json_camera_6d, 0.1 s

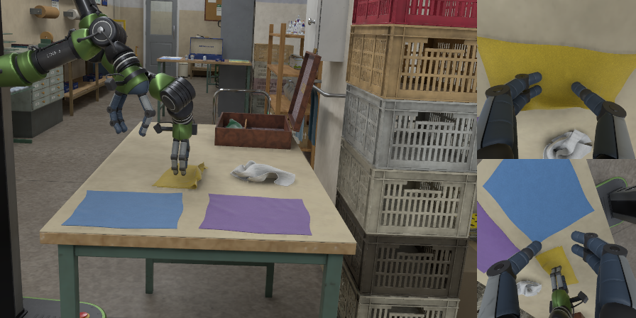R -267 -77 1288, -5 97 24, -90 -15 40, 46, tips 0 -32 146, 12 31 147, -12 31 147. L -168 24 1536, -5 97 24, 12 -24 96, 46, tips 0 32 146, 12 -31 147, -12 -30 147. Base. Camera 1286, 5 -97 -25
{"right": {"position": [-0.267, -0.077, 1.288], "rotation": [-0.424, 0.198, -0.884, -0.904, -0.148, 0.401], "gripper": 0.046, "thumb": [0.000, -0.032, 0.146], "index": [0.012, 0.031, 0.147], "middle": [-0.012, 0.031, 0.147]}, "left": {"position": [-0.168, 0.024, 1.536], "rotation": [-0.992, -0.075, 0.102, 0.117, -0.238, 0.964], "gripper": 0.046, "thumb": [0.000, 0.032, 0.146], "index": [0.012, -0.031, 0.147], "middle": [-0.012, -0.030, 0.147]}, "base": [0.000, 0.000, 0.000]}

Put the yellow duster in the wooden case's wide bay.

{"right": {"position": [-0.267, -0.077, 1.288], "rotation": [-0.424, 0.198, -0.884, -0.904, -0.148, 0.401], "gripper": 0.046, "thumb": [0.000, -0.033, 0.146], "index": [0.012, 0.030, 0.147], "middle": [-0.012, 0.031, 0.147]}, "left": {"position": [-0.168, 0.029, 1.538], "rotation": [-0.993, -0.076, 0.095, 0.110, -0.239, 0.965], "gripper": 0.046, "thumb": [0.000, 0.032, 0.146], "index": [0.012, -0.030, 0.147], "middle": [-0.012, -0.030, 0.147]}, "base": [0.000, 0.000, 0.000]}
